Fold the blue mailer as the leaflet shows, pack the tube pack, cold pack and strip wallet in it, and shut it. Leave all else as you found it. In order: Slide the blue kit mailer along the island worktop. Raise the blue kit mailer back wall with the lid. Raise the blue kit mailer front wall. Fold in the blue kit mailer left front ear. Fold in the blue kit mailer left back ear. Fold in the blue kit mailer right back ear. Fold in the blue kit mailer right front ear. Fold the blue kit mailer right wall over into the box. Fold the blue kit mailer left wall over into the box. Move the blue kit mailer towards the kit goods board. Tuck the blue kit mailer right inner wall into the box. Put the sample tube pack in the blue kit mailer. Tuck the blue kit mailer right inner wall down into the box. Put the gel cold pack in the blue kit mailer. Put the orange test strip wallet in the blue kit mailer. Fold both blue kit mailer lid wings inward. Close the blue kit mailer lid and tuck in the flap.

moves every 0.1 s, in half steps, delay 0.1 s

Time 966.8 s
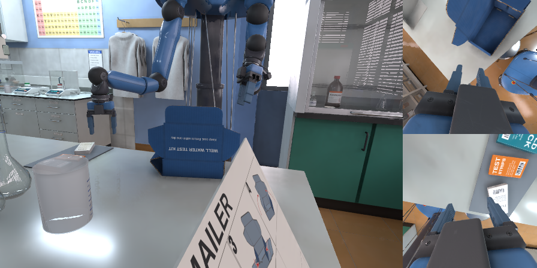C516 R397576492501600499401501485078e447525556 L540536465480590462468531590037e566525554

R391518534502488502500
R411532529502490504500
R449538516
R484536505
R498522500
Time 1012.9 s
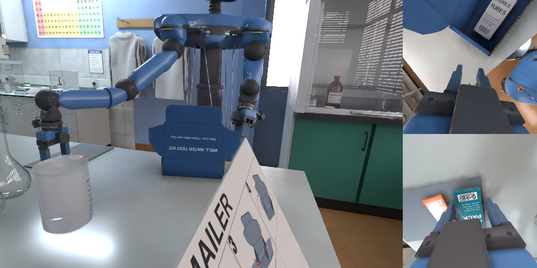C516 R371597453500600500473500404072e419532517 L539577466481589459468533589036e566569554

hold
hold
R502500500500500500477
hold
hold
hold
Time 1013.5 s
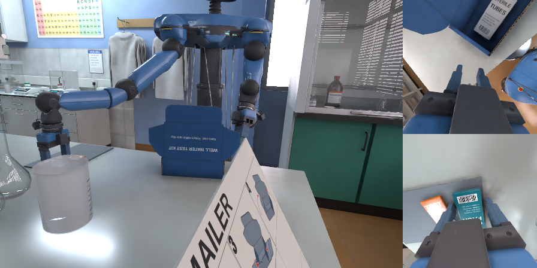C516 R371597453500600500473500404072e419532517 L539577466481589459468533589036e566569554

hold
hold
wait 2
R500496502 L500496502
R500486502e500486500 L500486502e500486500
R500472500e500468498 L500470500e500470500
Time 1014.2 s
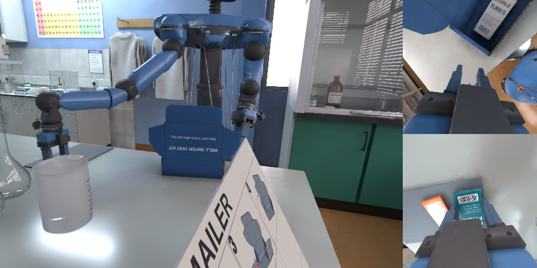C516 R371597454500600500473500404057e419532517 L539576466481589460468533589036e566569554

R500458500e500458498 L500458500e500460498
R500448502e500460500 L502450502e500458496
R500446502e500460500 L502448502e500456494
R500454500e500458500 L500456500e500458498
R500460500e500458500 L500462500e500460500
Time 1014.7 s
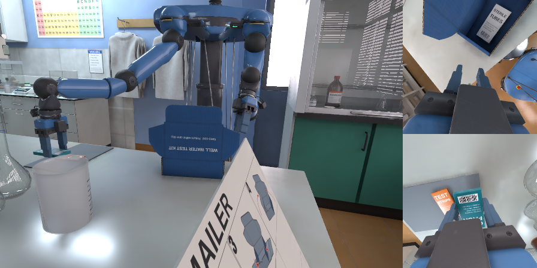C516 R371584454500600500473500404057e419522518 L539563466481589459468533589036e566559553

R500458500e500460500 L500460500e500460500
R500458500e500460500 L500458500e500460500
R500460502e500460500 L500460502e500460500
R500458502e500460500 L500460502e500460500
R500460500e500460500 L500460500e500460500
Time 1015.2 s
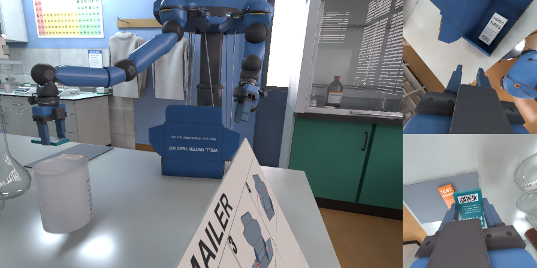C516 R371573454500600500473500404057e419511517 L539553466481589459468533589036e566548553

R502466500e500460498 L500466500e500462502
R502474500e500460498 L500476500e502464508
hold
hold
hold
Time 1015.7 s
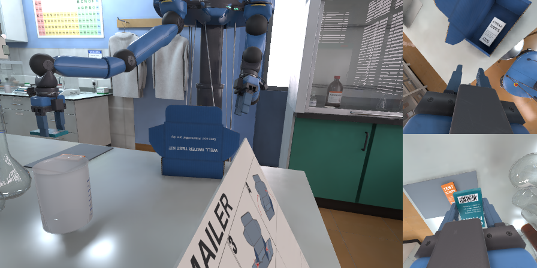C516 R371567454500600500473500404057e419501517 L539546466481589460468533589036e566538554

hold
hold
R514498504
R534500507
R565506514500498500500
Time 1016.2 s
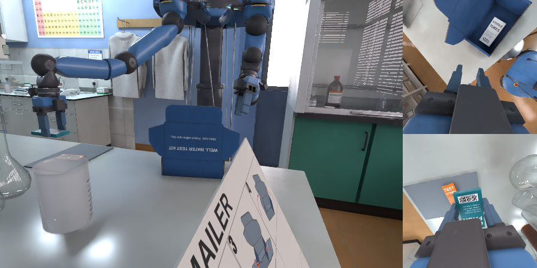C516 R373567454500600500473500404057e420503518 L539546466481589459468533589036e566539554

R589510517500496500500
R605512520502496500500
R611512520502496500500
R613512520500494500500
R613512522
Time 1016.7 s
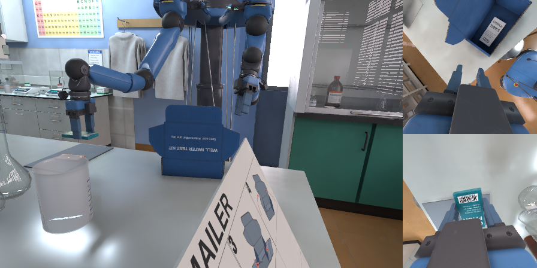C516 R403570459499600500477500403057e439524529 L539546466481589459468533589036e566539554

R613512522502496498500
R613512520502494498500
R613512520500494500500
R613512520500496500500
R613512520500496498500
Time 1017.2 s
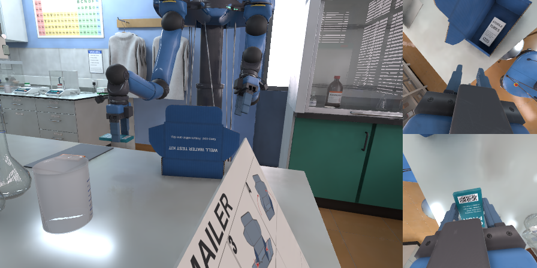C516 R434574464499600500482500402057e454533539 L539546466481589459468533589036e566539554

R613512518500494498500
R614510510
R614506498500496500500
R614504488500494500500
R614502484500494498500
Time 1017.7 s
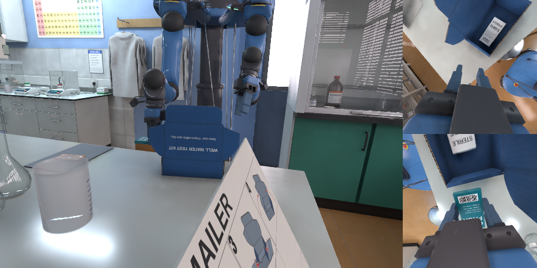C516 R465576465499600500486500401057e465535543 L539546466481589459468533589036e566539554

R611500482500496498500
R612502484500496500500
R607506482500496500500
R595512483500496498500
R570512488
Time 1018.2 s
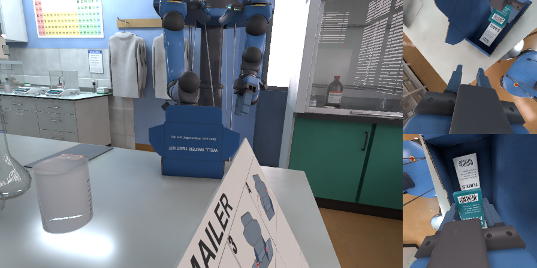C516 R492578460499600500490500401057e474532537 L539546466481589459468533589036e566539554

R542510491
R518506495
hold
hold
hold
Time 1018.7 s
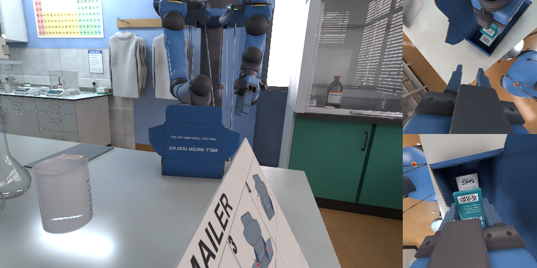C516 R500580458500600500491500400057e478530534 L539546466481589459468533589036e566539554

R502510500
R504522498
R506536498
R508546500
R508542500
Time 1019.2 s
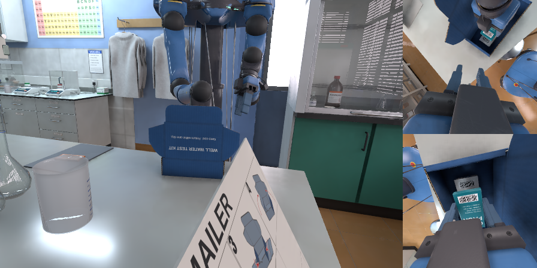C516 R501588458500600500491500400057e478530534 L539546466481589459468533589036e566539554

R504532500
R502522500
R500514502500500500513
hold
R500500500
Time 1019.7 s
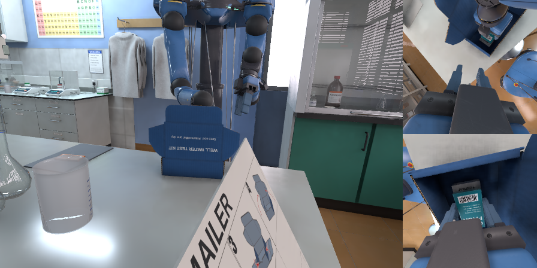C516 R502593458500600500491500400057e478530534 L539546466481589459468533589036e566539554

R500500500
hold
hold
hold
R496484502
R488464502
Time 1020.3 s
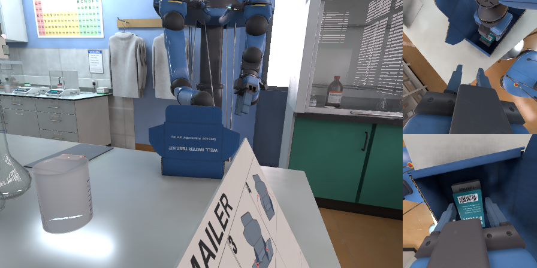C516 R502592458500600500491500400070e478530534 L539546466481589459468533589036e566539554

R476436501500502500500
R462418503500506500500
R438434510500526500500
R415462517500546500500
R403484519502556500500
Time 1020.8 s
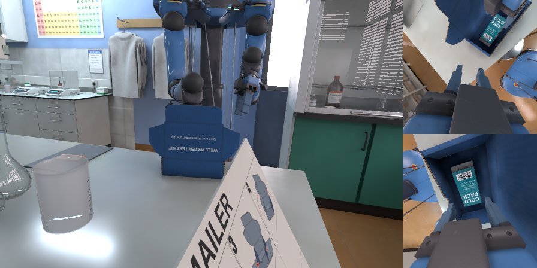C516 R491577460500600500477500403070e475532536 L539546466481589459468533589036e566539554

R401492519502558500500
R397496520500550500500
R389498518500536502500
R382498514500512502500
R380500510502490502500
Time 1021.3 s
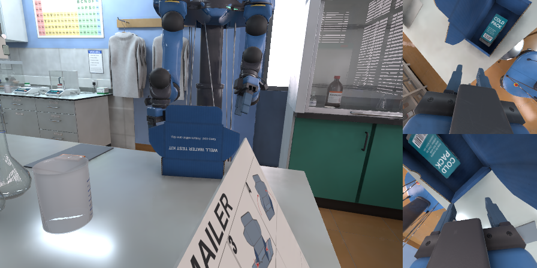C516 R458575465500600500439500421070e462536543 L539546466481589459468533589036e566539554

R380502508502480500500
R378502506500478500500
R378502506500478502500
R378502508500478502500
R378502508498478502500
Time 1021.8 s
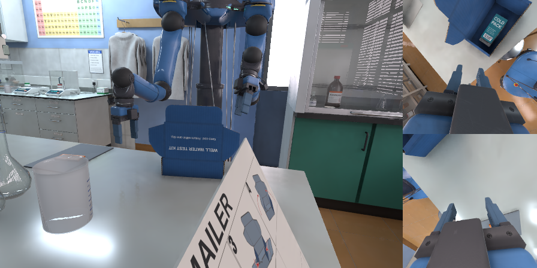C516 R425576468501600501455501410070e451534541 L539546466481589459468533589036e566539554

R380502508498480502500
R380500506500480502500
R378500506500478502500
R378502506500478502500
R382504508500480500500
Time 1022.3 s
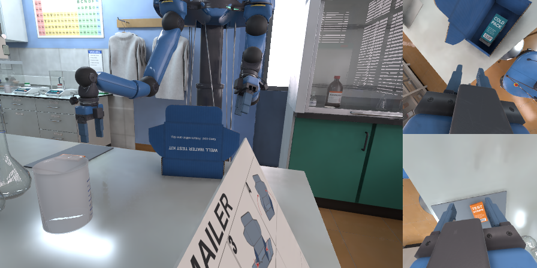C516 R391576471500600500474500403070e436527536 L539546466481589459468533589036e566539554

R396516508500482500500
R416530505500484502497
R454538502
R486534498
R502520498
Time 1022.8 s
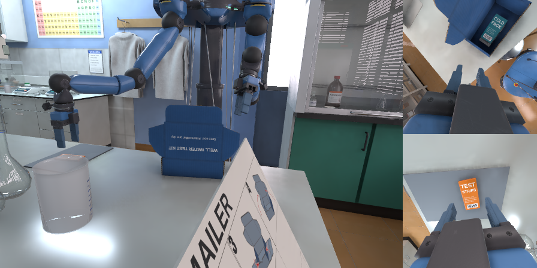C516 R373584472500600501485501401067e425520533 L539546466481589459468533589036e566539554

hold
hold
hold
hold
hold
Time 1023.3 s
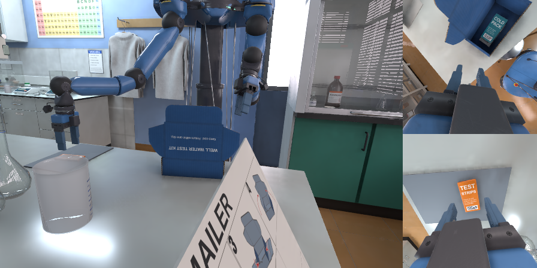C516 R373585472500600500485500401067e425520533 L539546466481589459468533589036e566539554

hold
hold
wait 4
R500514502
R500528504498498500500
R500538504
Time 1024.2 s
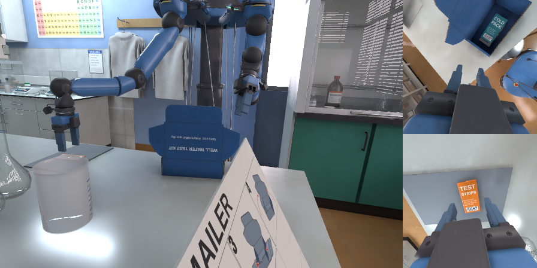C516 R373588473500600500485500401067e425520533 L539546466481589459468533589036e566539554

R500542502
R498538500
R498530500
R500516500
hold
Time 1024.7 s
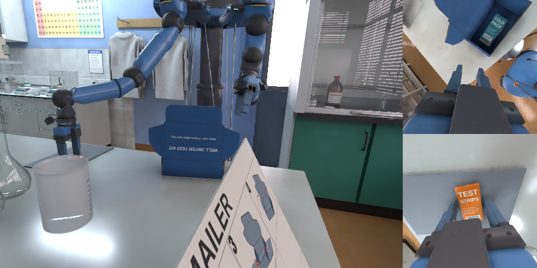C516 R373597473500600500485500401067e424518532 L539546466481589459468533589036e566539554

hold
R500498500500500500474
hold
R500500500
hold
hold
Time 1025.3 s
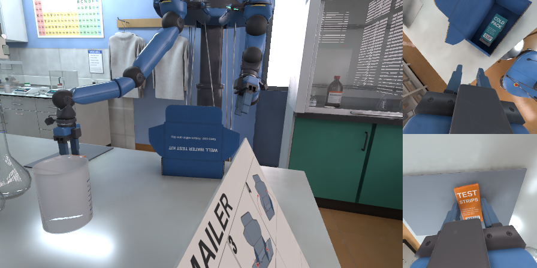C516 R373597473500600500485500401050e424518532 L539546466481589459468533589036e566539554

hold
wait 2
R500482500
R502464500
R512448500
R532442499
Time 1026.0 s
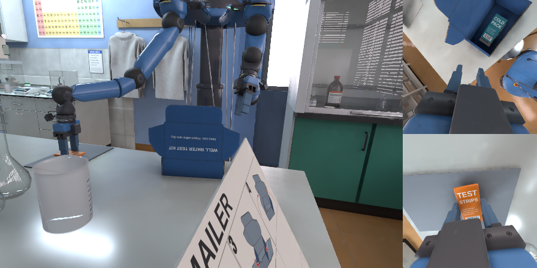C516 R374592473500600499485499401049e425520533 L539546466481589459468533589036e566539554

R566454498
R600474495
R618484494502498498500
R622486492
R622486492500498498500
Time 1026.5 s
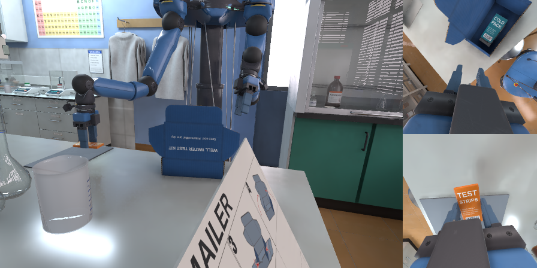C516 R397582471500600500486500401049e438529538 L539546466481589459468533589036e566539554

R622486494
R620486494500498500500
R620486494
R622486494500498498500
R622486492
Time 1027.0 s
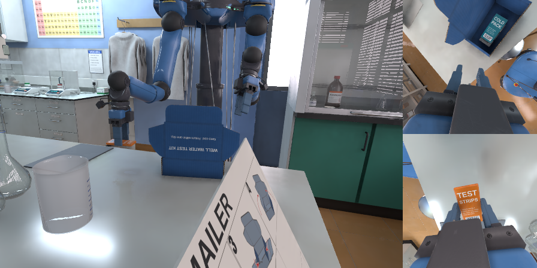C516 R433578468499600499488499401049e455535544 L539546466481589459468533589036e566539554

R622490490502498498500
R622492488
R620496486500498498500
R620500484
R619502482500498500500
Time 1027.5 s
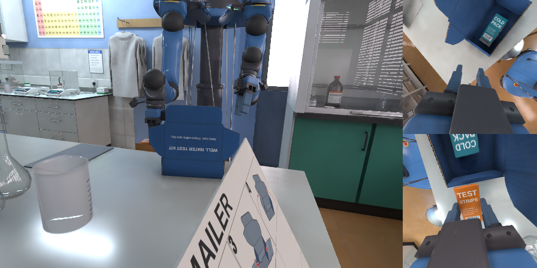C516 R463576465500600500489500401049e463536543 L539546466481589459468533589036e566539554

R619502482
R615508482500498498500
R603512480
R576514485
R548512490
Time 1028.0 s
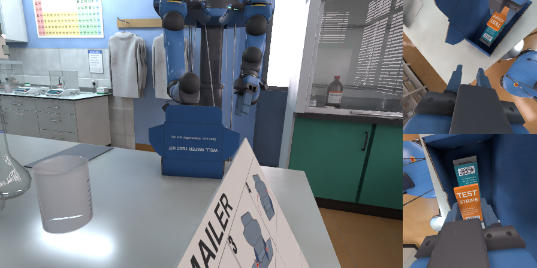C516 R494579459500600500491500400049e475531536 L539546466481589459468533589036e566539554

R522508495
R504502498
hold
hold
R502514500
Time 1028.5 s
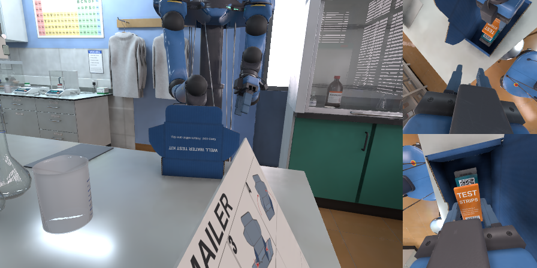C516 R497580458500600500491500400049e476531535 L539546466481589459468533589036e566539554

R504528500
R506538500
R504540500
R502532500
R502520500500500500513
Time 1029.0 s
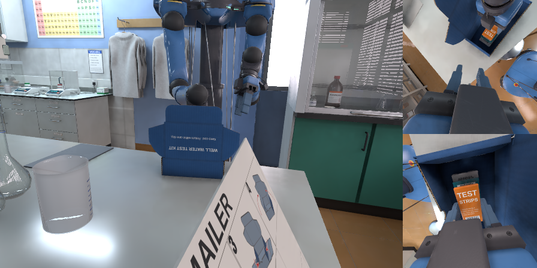C516 R498589458500600500491500400049e476531535 L539546466481589459468533589036e566539554

R500508500
hold
R500500500
hold
hold
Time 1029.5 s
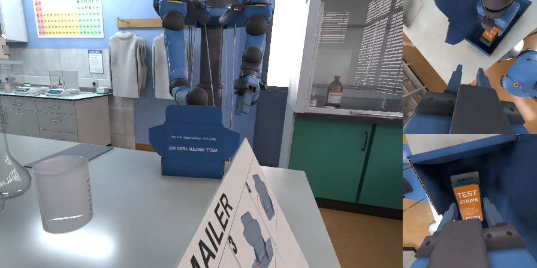C516 R498590458500600500491500400062e477531535 L539546466481589459468533589036e566539554

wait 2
R500494502 L500494500
R500480502e500482502 L500480500e500482500
R500466500e500464500 L500464502e500464502
R500456500e500456500 L500454502e500456500
R500454502e500458500 L500454502e500458498
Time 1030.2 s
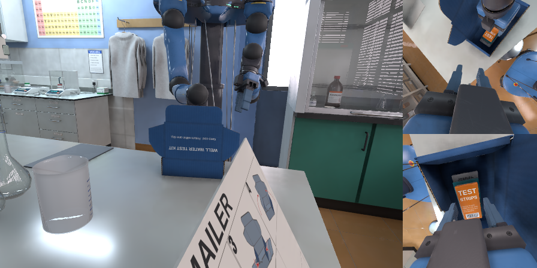C516 R498585458500600500491500400062e477525535 L539541466481589459468533589036e566532554

R500456502e500458500 L500458500e500458500
R500470500e500464500 L500472500e502464504
hold
L500498500
hold
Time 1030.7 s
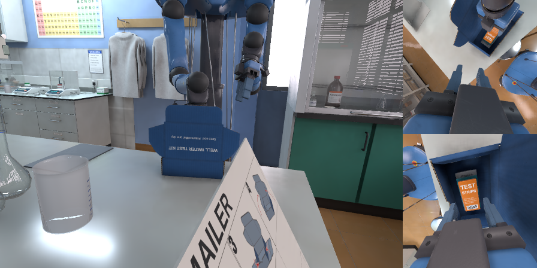C516 R498577458500600500491500400062e477518535 L539533466481589460468533589036e566525554

hold
hold
R494484502500500500474 L496512498502504498500
R484468503498500498500 L490532492506508494500
R460456503496500492500 L482558487510514490500
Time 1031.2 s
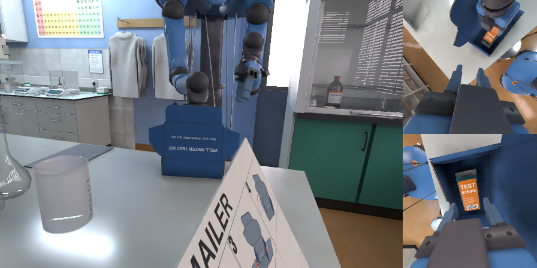C516 R498576458500600500491500400062e476518535 L539534466481590460469533589036e566525554

R434448504494500488500 L475578481514520486500
R422444505494500486500 L471588479515522483500
R418442505493500484500 L469590479517522481500
R418440505493500484500 L467592481517522479500
R420442501496500486500 L465590483517520477500
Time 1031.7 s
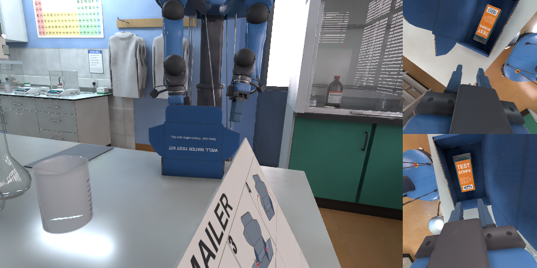C516 R478560460513599493490494401036e466522541 L531558460490597477492522597036e560522546

R427452481499500484500 L465584485519518473500
R434462454503500484500 L466576487519516471500
R452480432508498486500 L476558493511510480500
R471496423512498488500 L488542496506506490500
R486500442510498492500 L498528500
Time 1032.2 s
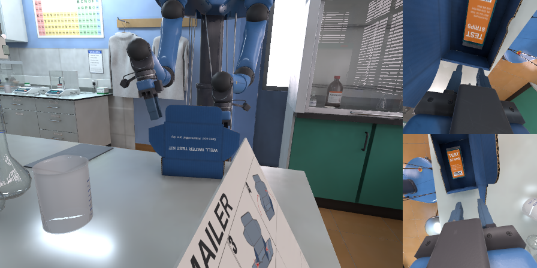C516 R461550449527596495491498400036e456512526 L523578457509599492509507599036e551514534

R495500468504500496500 L500514500
R500498490 L502510504
L500508502
R500500502500500500500 L500512502
L500514502
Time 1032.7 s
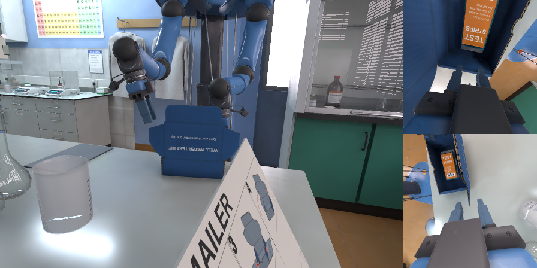C516 R460550443530595499491501400036e455509521 L523582457509599492510507599036e550513533

hold
hold
hold
L502506504
R500500498 L502490502
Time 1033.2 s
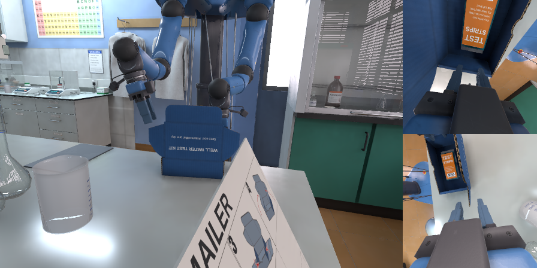C516 R460551443531595499491502400036e455509521 L522582457509599493510506599036e550513533

L502470502
L508448496498498506500
L514434494500498514500
L524422489501498524500
L531412483501496532500
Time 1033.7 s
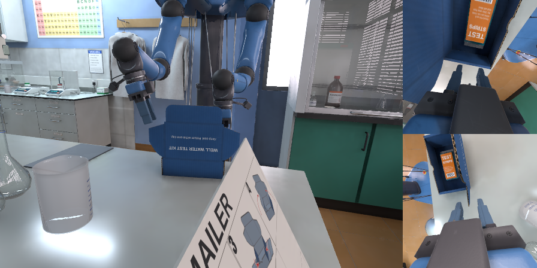C516 R460551443531595499491502400036e455509521 L524572456504600493509507599036e553514534

L535412475503496536500
L531418465505498536500
L516448441509502528500
L501480424513506520500
L494494432512506512500
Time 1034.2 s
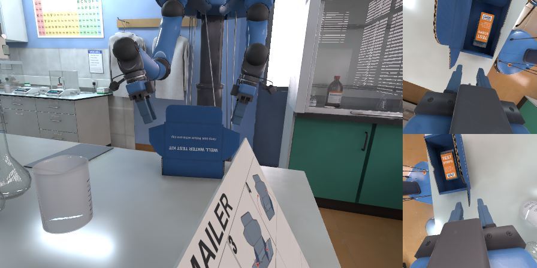C516 R460550443531595499491502400036e455509521 L531551445473596498506503600036e561506520

L494500454508506506500
L497502478504502502500
hold
L500498502
hold
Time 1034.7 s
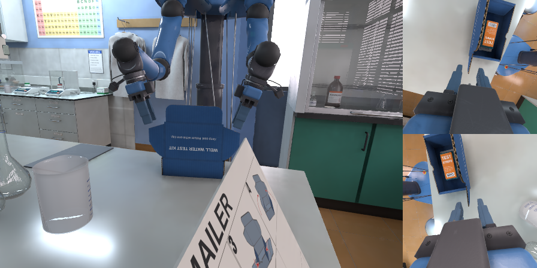C516 R460551443531595499491502400036e455509521 L530551436469595505509498600036e561497512

R500502500 L498500500
R504514500 L496514502500498500500
R512530500 L492530504500496500500
R518544501 L486546504500496498500
R520554501 L482556505
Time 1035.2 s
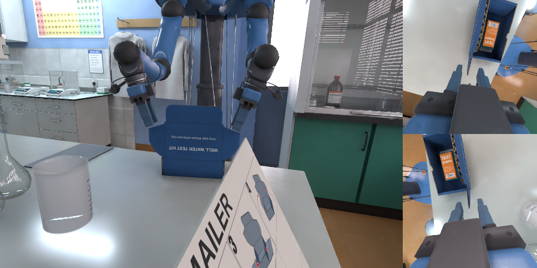C516 R461554443531595499491502400036e456509521 L529554437469595504507498600036e561498513

R516550501 L484550503498498500500
R512540500 L488538500
R508522500 L494522502
hold
hold
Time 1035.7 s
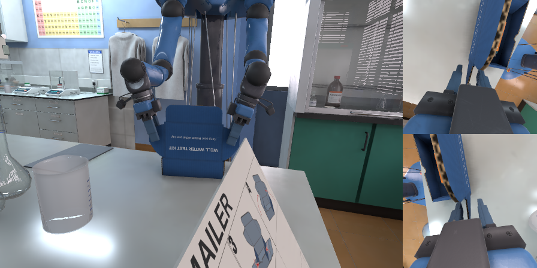C516 R465566442531595499491502400036e457510522 L526566437469595503506498600036e559498513

R500498502500500500464 L500498500500500500464
hold
R500500500
hold
hold
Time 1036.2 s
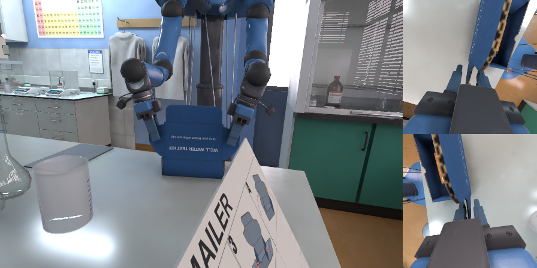C516 R465566443531595499491502400008e457510522 L526566437469595503506498600034e559498513

hold
hold
hold
hold
hold
R500500504500510500500 L500498504500490500500
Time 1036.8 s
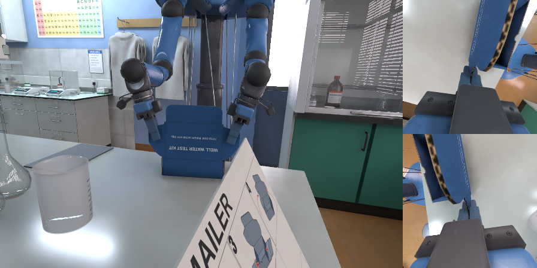C516 R465566442531595499491502400006e457510522 L526566437469595503506498600007e559498513

R500500506500524500500 L498498506500476500500
R502498508500534500500 L498500508500466500500
R502498510500542500500 L498500510500458500500
R504500512498546500500 L496500512498454500500
R504500512498546500500 L496500512498454500500
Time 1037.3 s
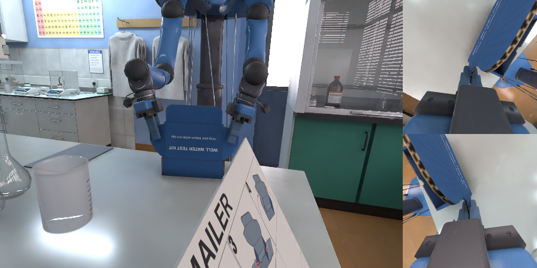C516 R466566444529595490463501407006e458514528 L525566439470595494477499597007e559504519

R506500512498546500500 L496500512496454500500
R506500510496546500500 L494500512496454500500
R506500510496546500500 L494500512496454500500
R508500510496546500500 L492500510496454502500
R508500510494546498500 L492502510494454502500
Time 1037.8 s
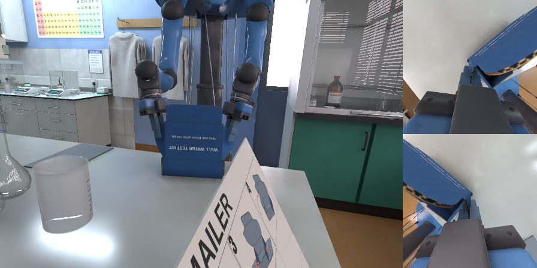C516 R467566447519595474424498436006e462522541 L524566442476594477434502575007e559515533

R508502510494546498500 L492502510494454502500
R510502508494546498500 L492502510494454502500
R510500508494544498500 L492502510494454504500
R510502510492544496500 L490502510492456504500
R510502510490544496500 L490502510490456504500
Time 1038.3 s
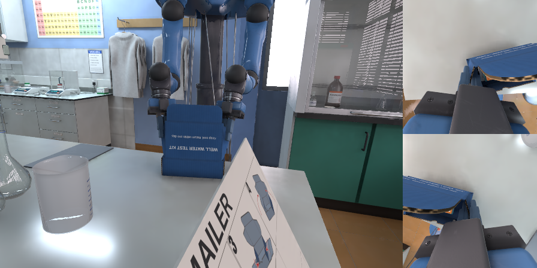C516 R470566450507592462403497474006e465525551 L522566445487592463408503540007e558519541

R510502510490544496500 L490504510486458506500
R510504510486542494500 L490506510484460509500
R510508514478536495500 L492510514474466509500
R509512516470528495500 L495514518464474509500
R507516520464518497500 L499518522458484507500
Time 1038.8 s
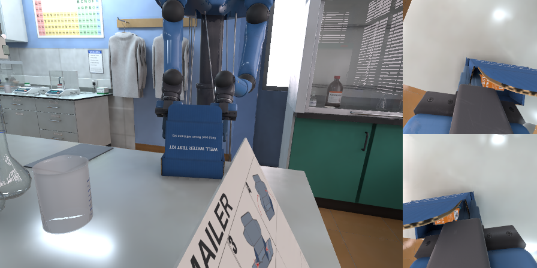C516 R472568452494582443401500511006e466529565 L520568448496582442400499506007e559524554

R505518522460510499500 L501522522454494506500
R503520520456504502500 L503524520452500504500
R501522518458502503500 L503526518452500502500
R498520514462500505500 L502524514458500501500
R498520512466498505500 L502522512462502501500
